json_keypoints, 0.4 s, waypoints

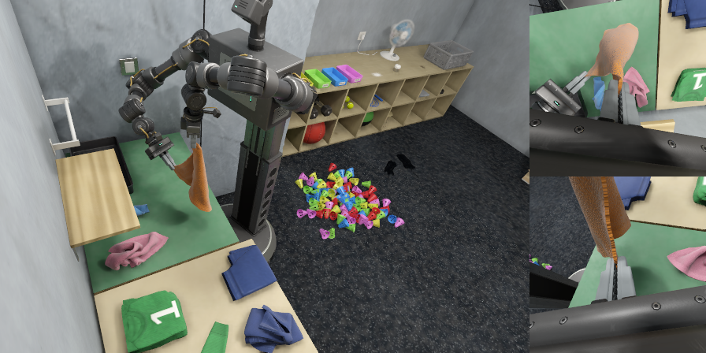R 409 -80 1028, -8 78 -62, 99 10 0, 3. L 399 40 1226, 1 0 -100, 67 74 0, 3. Base. Camera 1062 803 2058, -61 -39 -69, -64 75 15
{"right": {"points": [419.1, -173.6, 1102.5, 398.2, -80.8, 1028.5, 420.8, -78.5, 1028.5]}, "left": {"points": [398.8, 40.4, 1346.2, 407.0, 48.7, 1226.2, 391.9, 31.8, 1226.1]}, "base": [0.0, 0.0, 0.000]}

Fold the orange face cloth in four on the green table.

{"right": {"points": [412.0, -184.7, 1123.3, 396.2, -96.5, 1042.8, 416.2, -95.3, 1042.8]}, "left": {"points": [399.3, 39.7, 1345.8, 398.8, 50.1, 1225.9, 400.6, 30.2, 1225.8]}}
